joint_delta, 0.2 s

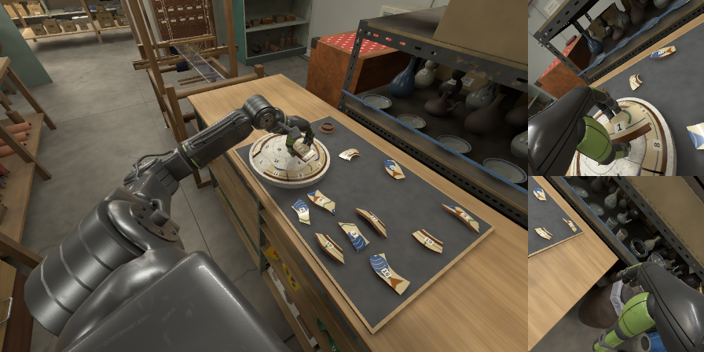R joints 46 93 -4 129 95 -92 39, 333 -353 363, 0 0 -100, 100 0 0, 96, tips 15 -12 123, 21 106 124, 4 106 125, -13 107 122, -28 104 102. L joints 25 55 -13 99 52 -61 13, 553 380 139, 21 -6 -98, -97 8 -21, 43, tips 15 -18 124, 24 -76 125, 7 -75 125, -10 -43 56, -22 -41 51. Torso joints 421. Base. Head 46 46. Camera 78 57 591, 49 50 -72, 71 -70 0

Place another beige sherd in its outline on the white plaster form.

R500501499500500501500500 L365580597501613590424486t501489498i499506499m500505499r500501500l501500500 E499500
